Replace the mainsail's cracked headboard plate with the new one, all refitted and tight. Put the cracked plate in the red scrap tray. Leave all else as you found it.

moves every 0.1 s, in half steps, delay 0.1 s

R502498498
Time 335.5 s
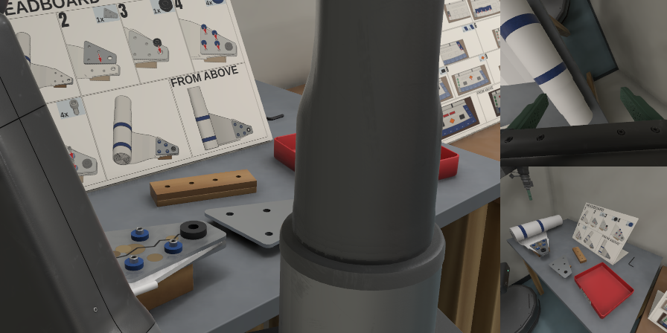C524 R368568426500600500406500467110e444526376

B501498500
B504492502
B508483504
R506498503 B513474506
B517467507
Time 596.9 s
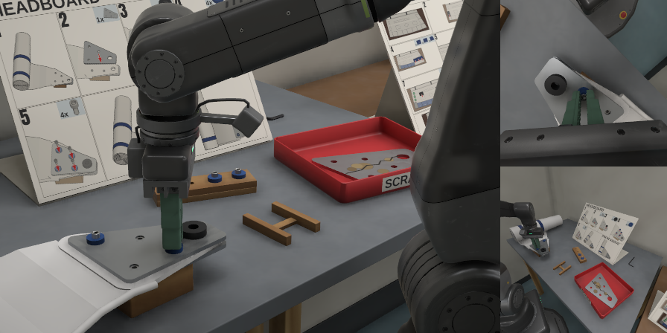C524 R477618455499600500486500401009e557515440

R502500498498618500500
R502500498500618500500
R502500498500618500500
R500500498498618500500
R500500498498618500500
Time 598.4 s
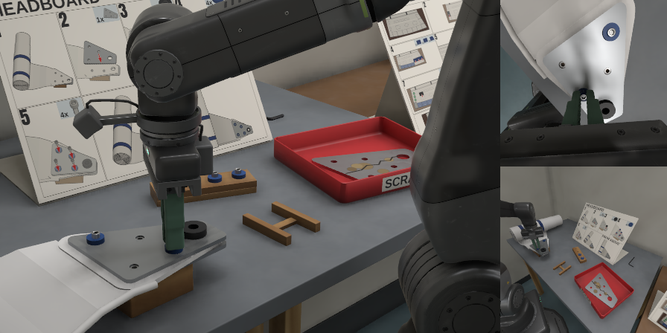C524 R477618455500600500476500597009e557515440

hold
hold
hold
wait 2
R501490504500494502500
R503472510500486502500
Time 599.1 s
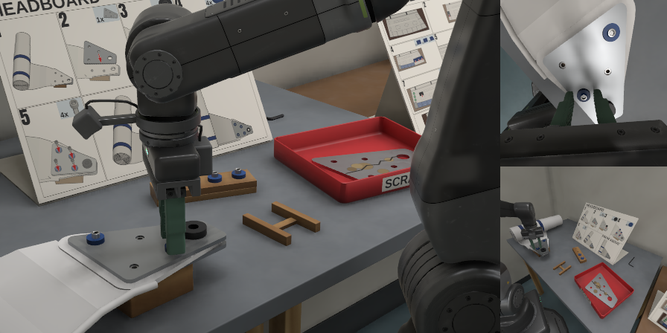C524 R477618455500600500476500597030e557515440

R506464527500462500500
R509474552500428500500
R512488570500406500500
R513494579500396500500
R515496579502392498500
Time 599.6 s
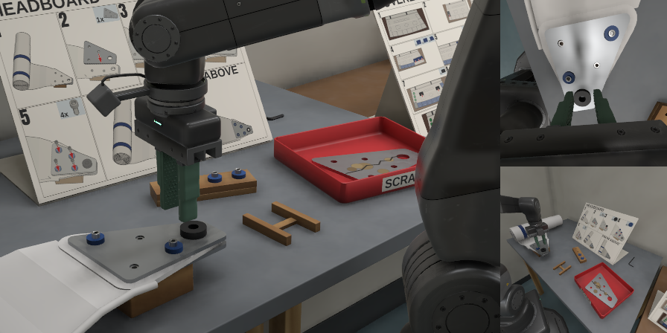C524 R478612465499600500433500574030e559515439

R515498579502392498500
R513498579502392500500
R513500579502392500500
R515498579502392500500
R515498579502392498500
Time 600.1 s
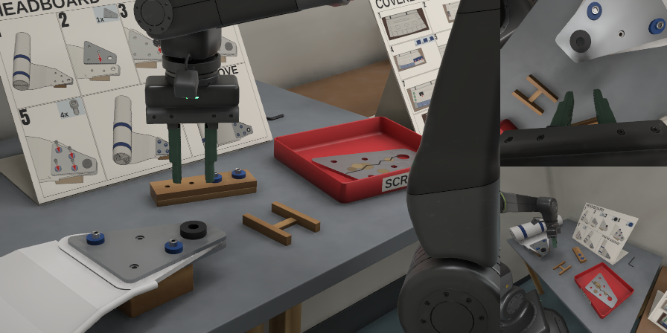C524 R482611486499600500402499483030e553515441

R513498579502392498500
R513500579500392500500
R513500579500392500500
R513502579502392500500
R513510575502396500500
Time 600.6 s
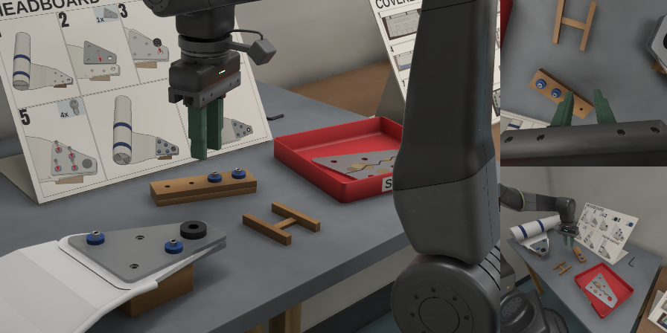C524 R485611508500600499462499407030e545516448

R512524568502404500500
R509538550502430500500
R505544523502466500500
R504534503
R503516496
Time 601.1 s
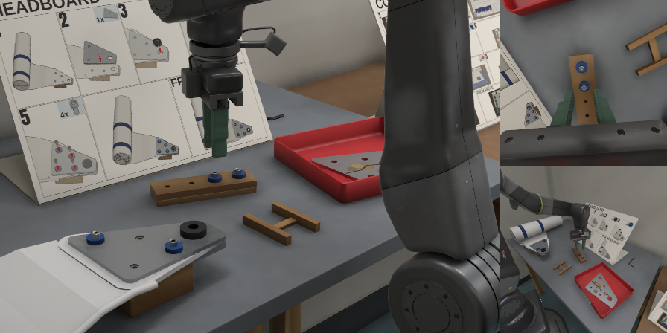C524 R487618523500600499532499405030e537519457

hold
hold
R500498500
R500508500
R498526498
R497536495
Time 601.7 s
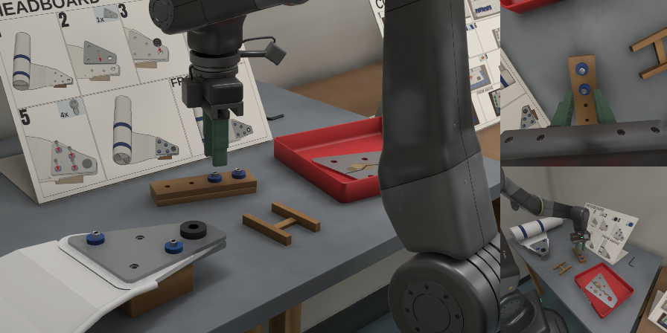C524 R487621523500600500533500405030e536519458

R499532496502500498500
R500520498
hold
hold
hold
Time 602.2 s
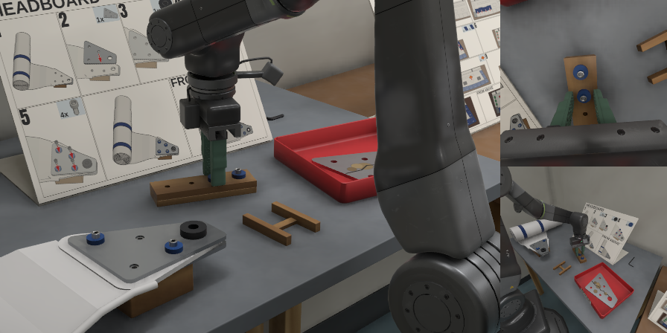C524 R486628522500600501532500405030e533520460

R502498498500500500485
hold
hold
R500500500
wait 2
R500486498
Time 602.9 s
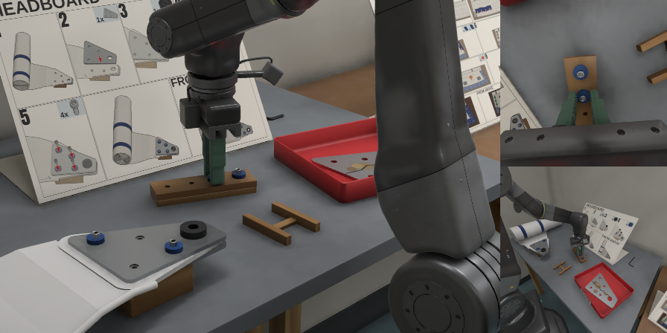C524 R486628522500600501532500405020e533520460

R502464498500500502494
R499440490500490502500
R494420471500472500500
R484426441500444498500
R478452414500414500500
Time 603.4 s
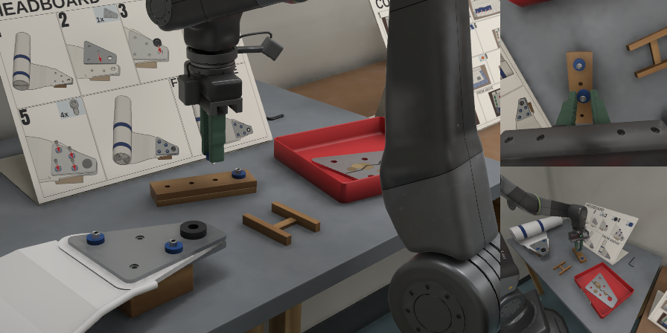C524 R486616520500600501542501409020e539518454

R474478397498396500500
R473488393498392500500
R471492391498392500500
R471494391498390500500
R471494393498390502500
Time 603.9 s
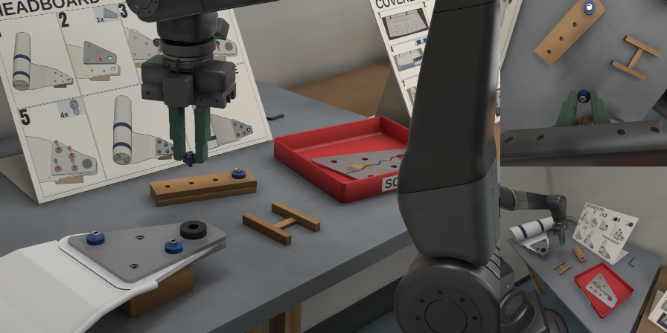C524 R479609493500600501598500478020e549516443

R471494393498390502500
R471492391498390500500
R471494391498390500500
R473496395498394500500
R474500399498398500500
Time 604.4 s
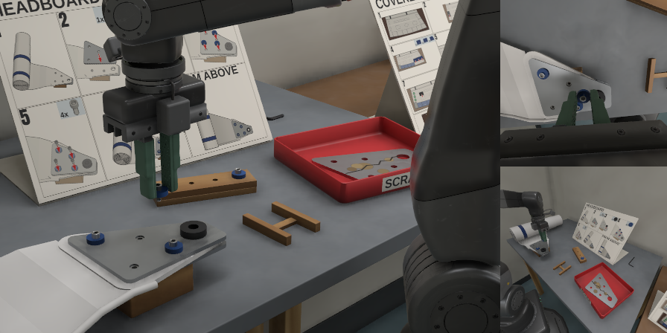C524 R471607464500600501569499573020e555515440

R479510418498418502500
R487524452498450502500
R495526479498476500500
R499514494
hold
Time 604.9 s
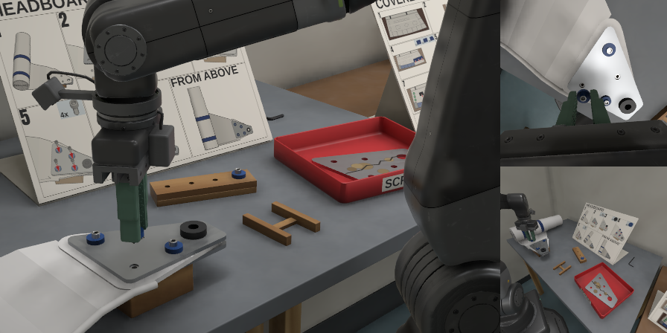C524 R467610446500600500513500599020e552515439

hold
R500516502
R500532502
R500534502
R502524502
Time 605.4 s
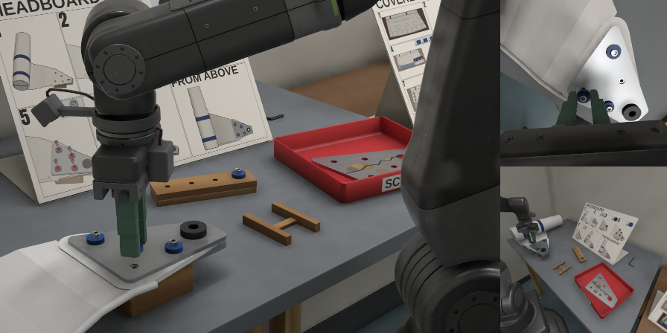C524 R467615446500600500513500599020e550516439

R502518502
R502514500
R500508500
hold
hold
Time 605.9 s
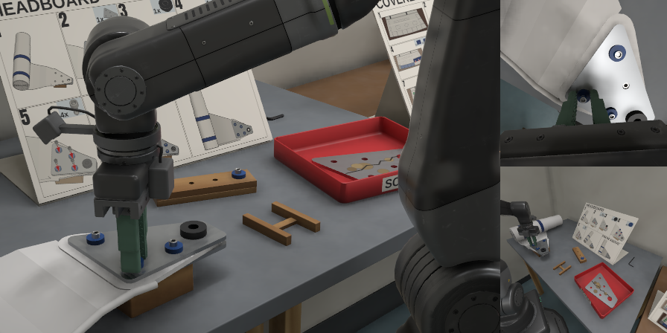C524 R467619446500600500513500599020e547516439

R502500500500500500510
R502500500500500500507
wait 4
R502498502
R500490500
R500484500
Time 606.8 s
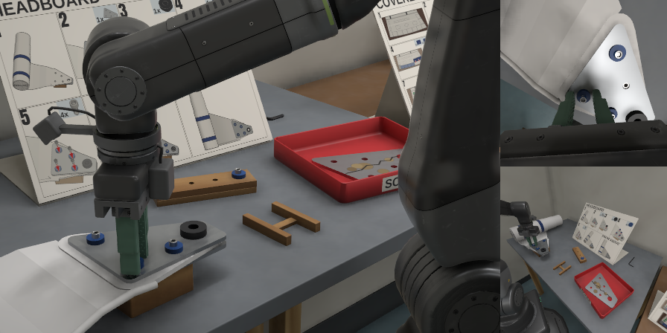C524 R467619446500600500513500599027e547516439

hold
R502496500
hold
hold
R502500500500500500473
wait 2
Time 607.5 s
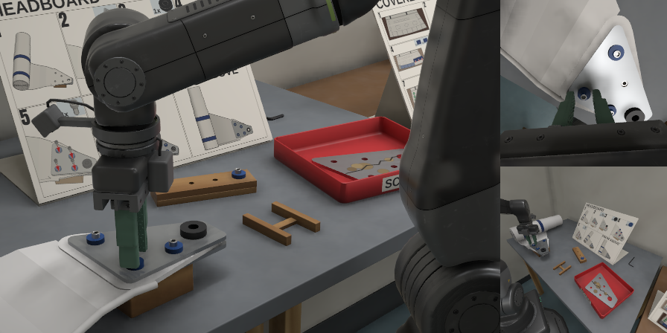C524 R467617446500600500513500599027e548516439

hold
hold
hold
R502498500500508502500
R502500500500550502500
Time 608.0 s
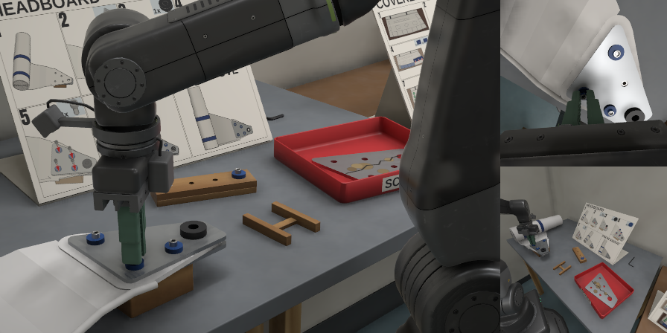C524 R467617446500600500513500599009e548516439

R502500500500594500500
R502500502498614500500
R502500502498618500500
R502500502500618500500
R502500502500618498500
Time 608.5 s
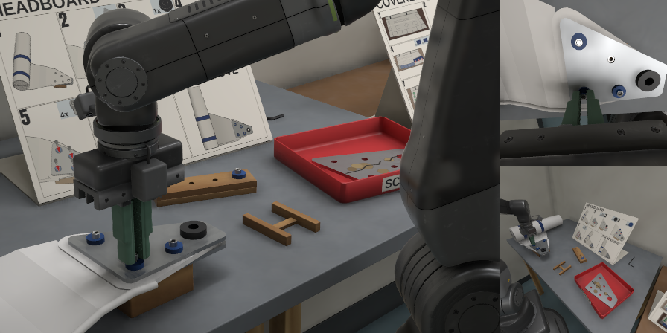C524 R467617446499600500580501559009e549516439

R502500502500620500500
R502500502500620500500
R502500502500618500500
R502500502500618498500
R502500502500618500500
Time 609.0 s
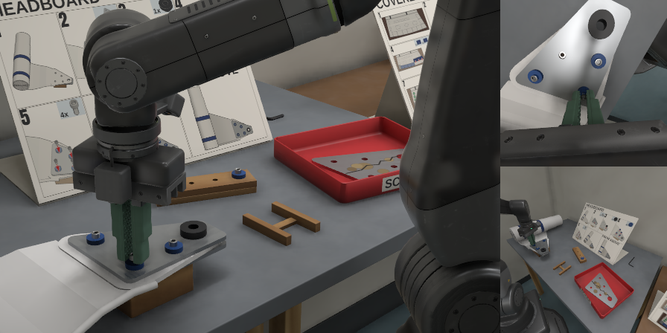C524 R467617446499600500589501454009e549516439

R504500503500618500500
R504500503498618500500
R504500501498620500500
R504500501500620500500
R504500501500618500500
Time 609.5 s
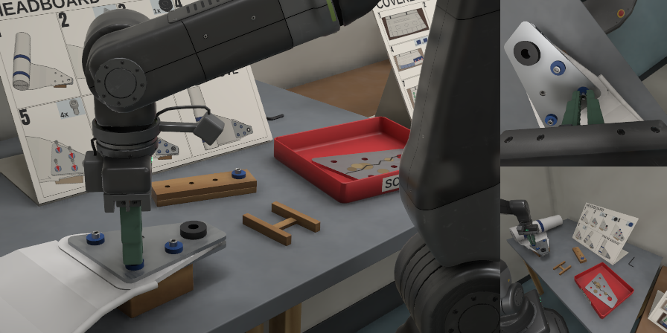C524 R466617446499600500498500400009e549516439

R504500501498618500500
R504500501498618500500
R504500501498620500500
R502500500498620500500
R502500500498618500500
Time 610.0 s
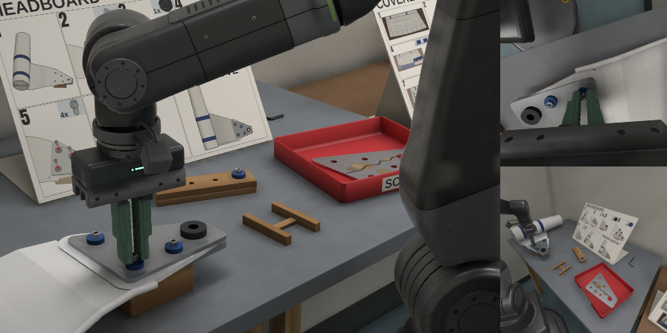C524 R467617446499600500409500458009e549516439

R502500500500618500500
R502500500500618500500
R502500500500618500500
R502500500500620500500
R502500500498612500500
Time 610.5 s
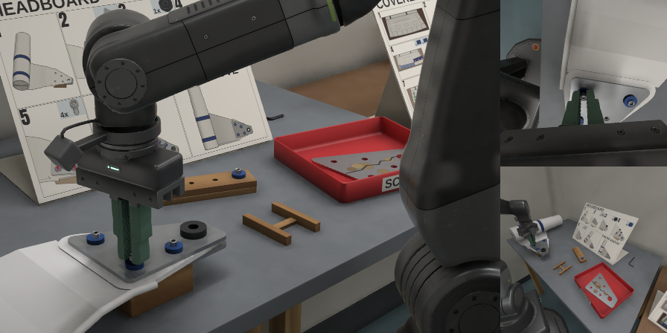C524 R467617446500600500422500563009e549516439

R502500500500570500500
R502498500500524500500
hold
hold
R502498500500500500510
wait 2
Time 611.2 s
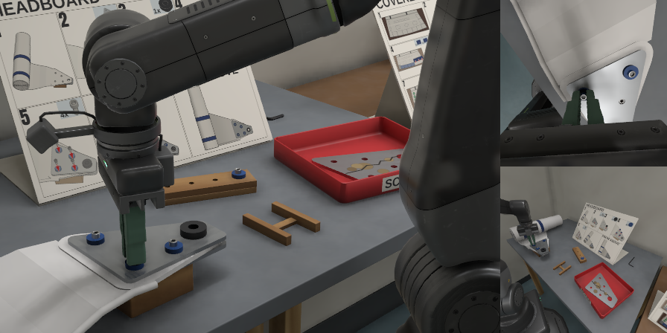C524 R467617446500600500466500594009e549516439

hold
R500500500
hold
R500500502500472500500
R502500502500426500500
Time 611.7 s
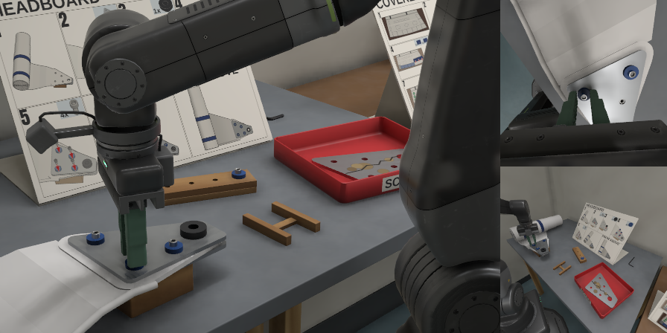C524 R467617446500600500466500594019e548516439

R502500500500394500500
R502498500500382500500
R502498500500380500500
R502500502500382500500
R500500502500382500500
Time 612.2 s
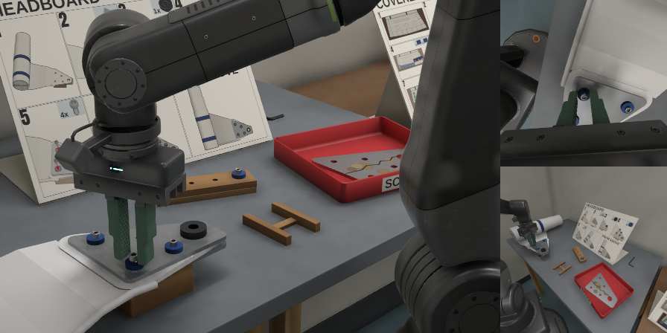C524 R467617446500600500404500529019e549516439

R500500500500382500500
R502500500500382500500
R502498500500382500500
R502498500500380500500
R500500500500380500500
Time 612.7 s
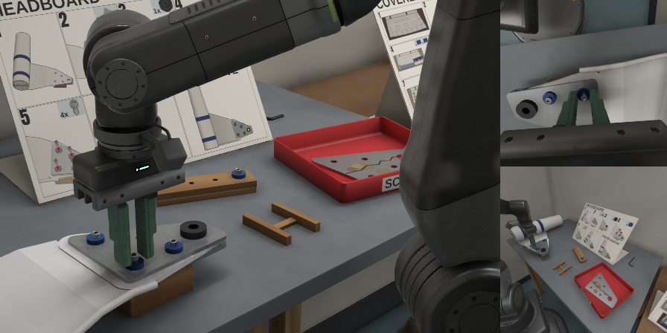C524 R467617446500600500431500427019e549516439

R500500502500382500500
R502500502500382500500
R502498500500382500500
R502498500502382500500
R500500500502380500500
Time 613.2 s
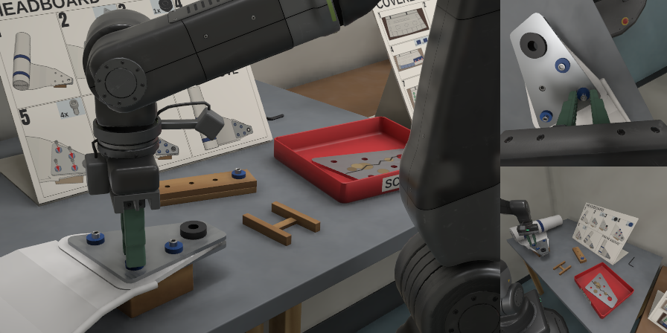C524 R467617446500600500535500406019e549516439

R502500500500380500500
R502500502500382500500
R502498502500382500500
R500500500500382500500
R500500500500382500500
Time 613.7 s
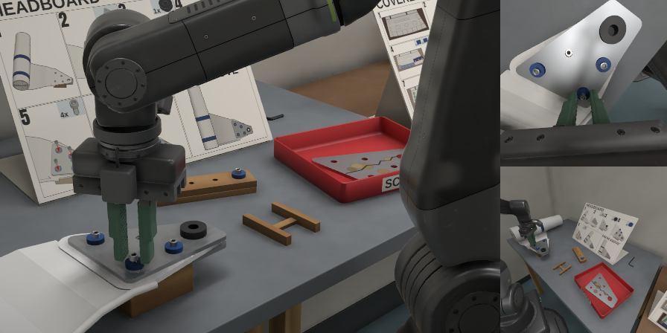C524 R467617446500600500600500490019e549516439

R502500500500380500500
R502498500500380500500
R502498502500382500500
R500500502500382502500
R500500500500408502500
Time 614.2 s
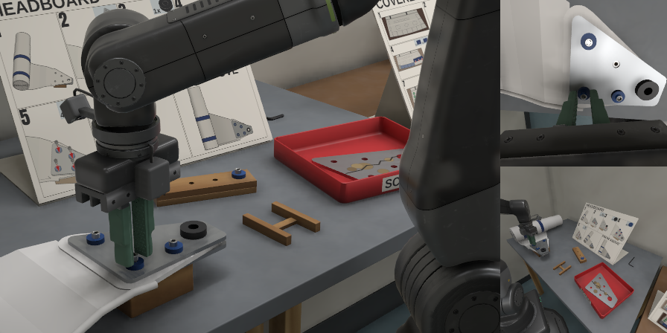C524 R467617446500600500552500585019e548516439

R502500500500456500500
R502500500500488500500
hold
hold
R502498502500502500481
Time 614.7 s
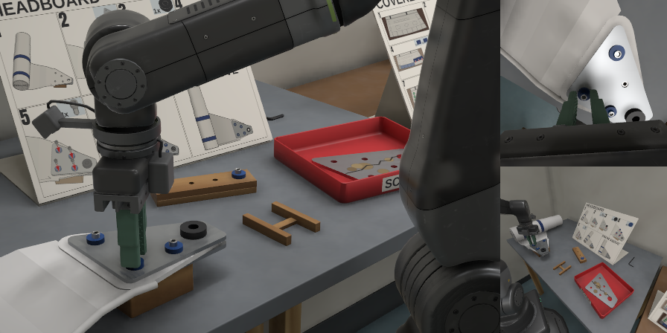C524 R467617446500600500512500599019e549516439

hold
hold
hold
hold
hold
R500500500500526500500
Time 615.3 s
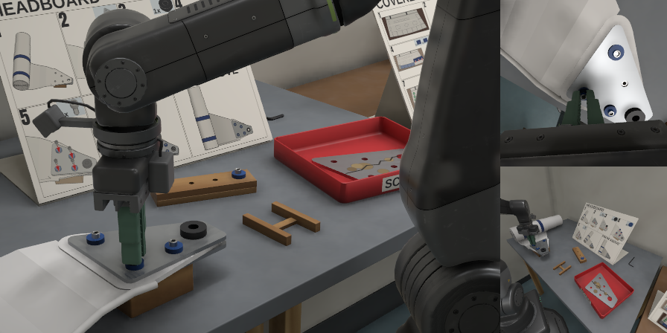C524 R467617446500600500513500599009e549516439

R500500500500574500500
R500500500500606500500
R500500502500616500500
R502500502500618500500
R502500502500620500500
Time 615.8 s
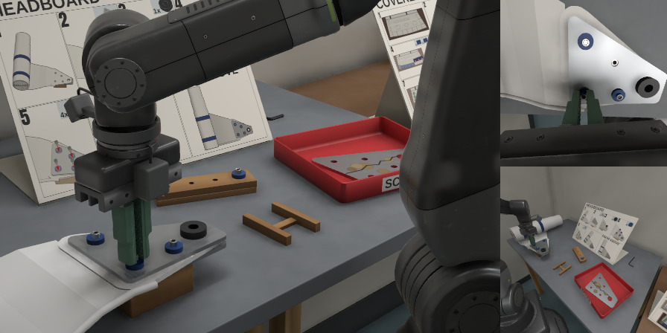C524 R467617446500600500573500568009e548516439

R502500502500620500500
R502500502500618500500
R502500502500618500500
R502500502500618500500
R502500502500618500500
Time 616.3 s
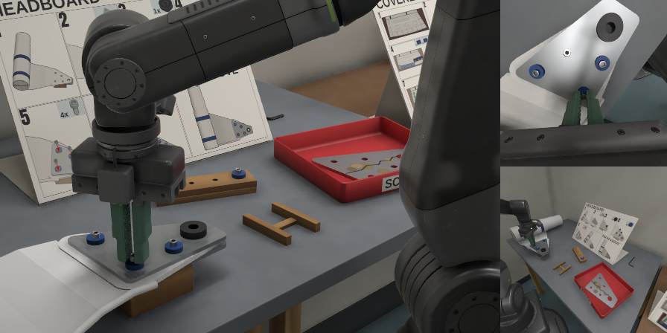C524 R467617446500600500593500464009e548516439

R502500502500618500500
R502500500500620500500
R502500500500620500500
R502500500500618500500
R502500500500618500500
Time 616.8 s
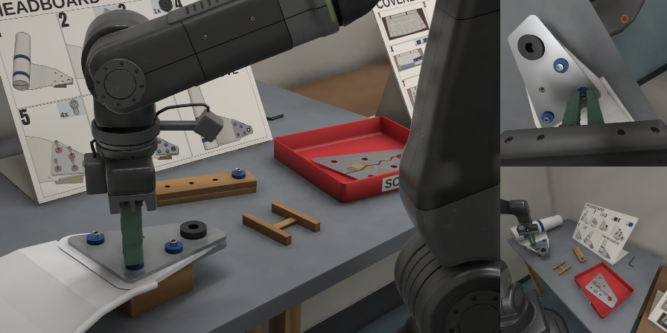C524 R467617446500600500508500400009e548516439

R502500500498618500500
R502500500498618500500
R502500500500620500500
R502500500500620500500
R502500500500618500500
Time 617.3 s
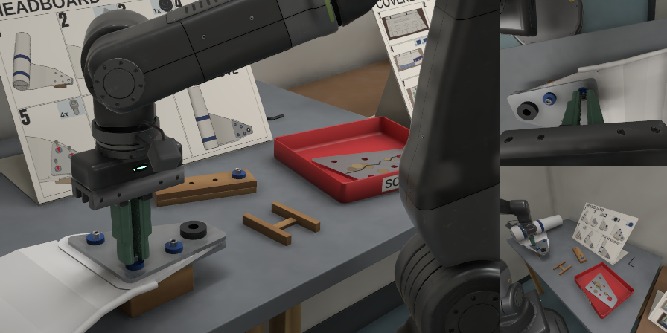C524 R467617446500600500414500448009e548516439

R502500500500618500500
R502500500500618500500
R502500500500618502500
R502500500500620502500
R502500500500620500500
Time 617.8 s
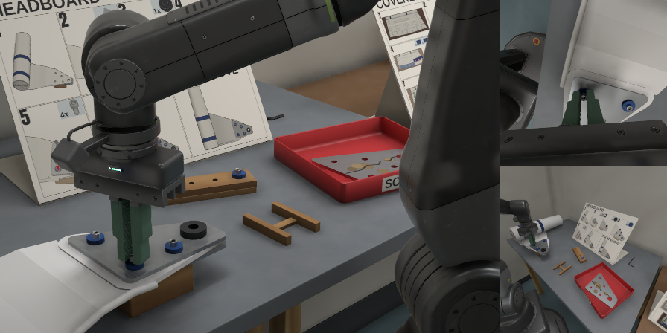C524 R467617446500600500416500554009e548516439

R502500500500592500500
R500500500500544500500
hold
hold
R500500500500500500510
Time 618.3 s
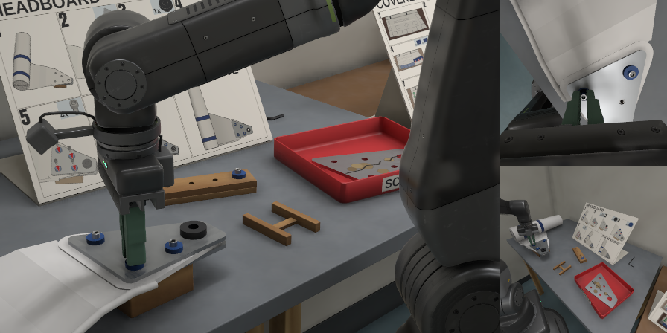C524 R467617446500600500465500594009e548516439

hold
hold
hold
R502500500500492500500
R502498500500450500500
R502498502500406500500
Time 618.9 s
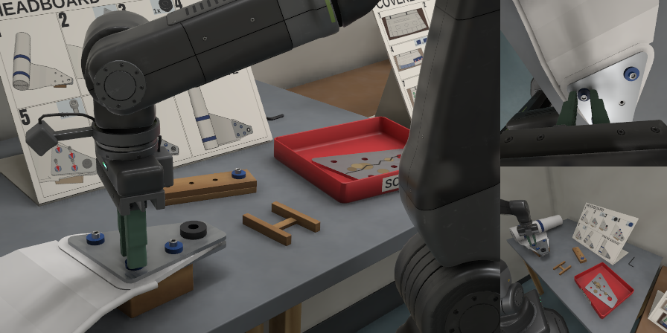C524 R467618446500600500459500591019e548516439

R502500502500386500500
R502500502500382500500
R502500500500380500500
R500498500500382500500
R500498500500382500500
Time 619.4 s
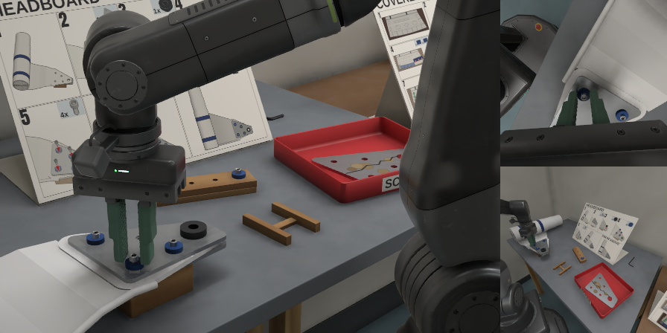C524 R467618446500600501400500507019e549516439

R502500500500382500500
R502500502500380500500
R500500502500380500500
R500500500500382500500
R502500500500382498500
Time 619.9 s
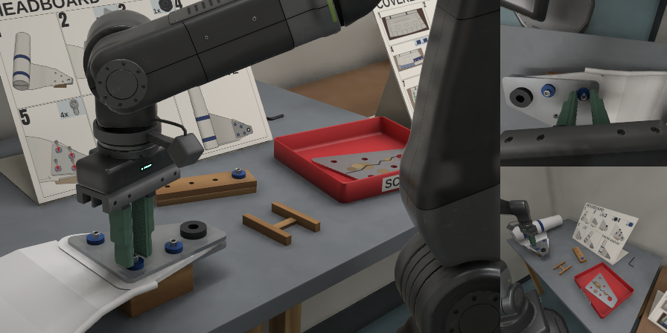C524 R467618446499600500449500414019e549516439

R502498500500382500500
R500498500500382500500
R502500500500380500500
R502500502502380500500
R502500502502382500500
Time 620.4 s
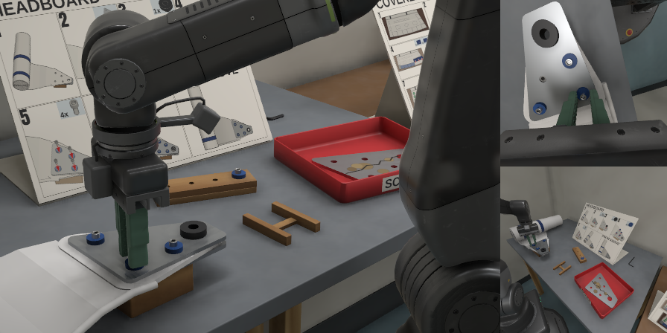C524 R467617446500600500555500417019e548516439

R502500500500382500500
R500500500500382500500
R500498500500382500500
R502498500500380500500
R502500502500380500500
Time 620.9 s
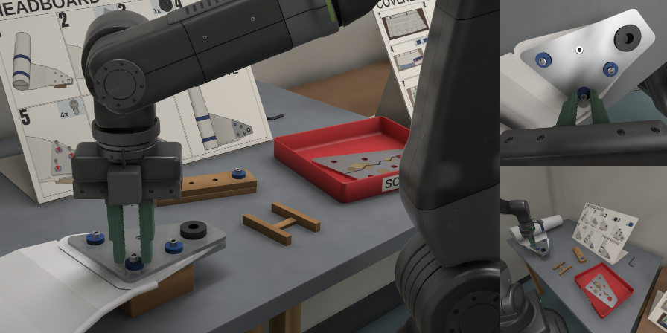C524 R467617446500600500599500513019e548516439

R502500502500382500500
R502500500500382500500
R502500500500382500500
R500500500500390500500
R500498502500430500500
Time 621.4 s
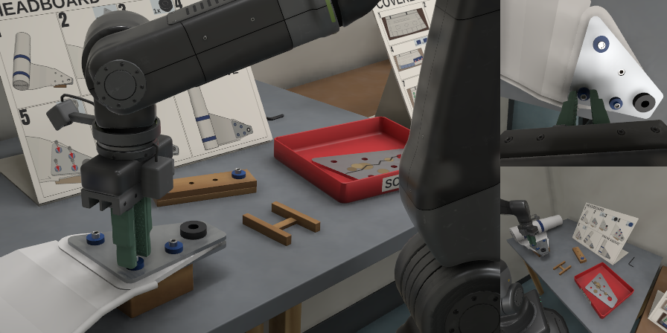C524 R467618446500600500533500594019e548516439

hold
R502500500500496502500
R502500500
hold
hold
